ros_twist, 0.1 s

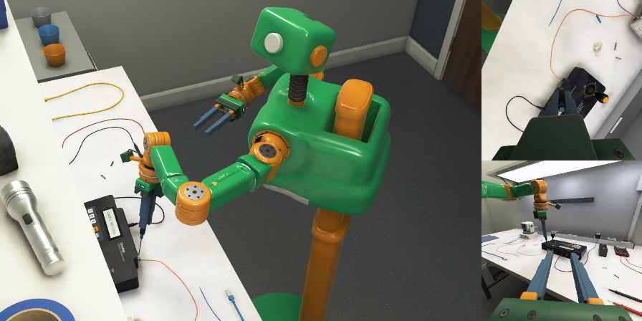R 316 -39 187, 32 94 -10, 94 -33 -9, 35. L 328 300 144, 7 24 -97, 14 96 24, 12. Camera -226 1249 1353, 23 -70 -68, -94 -35 4

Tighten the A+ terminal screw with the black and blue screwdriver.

right_twist: {linear: {x: 0.000, y: 0.000, z: 0.000}, angular: {x: 0.00, y: 0.00, z: 0.00}}
right_gripper: {position: 0.035}
left_twist: {linear: {x: 0.008, y: 0.007, z: 0.004}, angular: {x: 0.11, y: 0.47, z: -2.03}}
left_gripper: {position: 0.000}
